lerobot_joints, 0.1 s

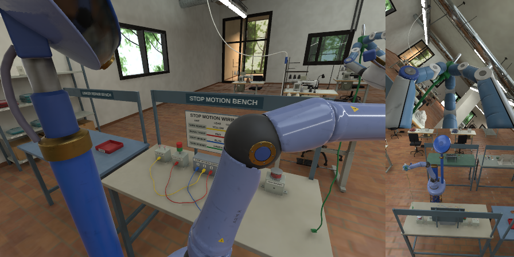R joints 56 9 -8 85 -55 -86 143, 447 -299 1620, 79 27 55, 2 -91 42, 9, tips 0 -15 144, 6 3 142, -13 8 145. Torso joints 581. Base. Camera -180 -101 1604, 84 40 -37, 42 -91 -5
{"j1.pos": 55.7, "j2.pos": 9.2, "j3.pos": -8.4, "j4.pos": 84.6, "j5.pos": -55.0, "j6.pos": -86.3, "j7.pos": 143.0, "grip.pos": 6, "thumb_x.pos": 0.0, "thumb_y.pos": -14.7, "thumb_z.pos": 144.4, "index_x.pos": 5.9, "index_y.pos": 2.9, "index_z.pos": 142.2, "middle_x.pos": -13.2, "middle_y.pos": 8.3, "middle_z.pos": 145.0, "t1.pos": 580.5, "forward.pos": 0.0, "left.pos": 0.0, "turn_left.pos": 0.0}

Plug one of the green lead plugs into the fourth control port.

{"j1.pos": 55.5, "j2.pos": 9.4, "j3.pos": -8.3, "j4.pos": 84.4, "j5.pos": -55.0, "j6.pos": -86.1, "j7.pos": 142.8, "grip.pos": 0, "thumb_x.pos": -2.0, "thumb_y.pos": 2.3, "thumb_z.pos": 134.4, "index_x.pos": 4.9, "index_y.pos": 2.0, "index_z.pos": 141.4, "middle_x.pos": 4.8, "middle_y.pos": -12.7, "middle_z.pos": 129.0, "t1.pos": 580.5, "forward.pos": -22.6, "left.pos": 1.9, "turn_left.pos": 0.0}
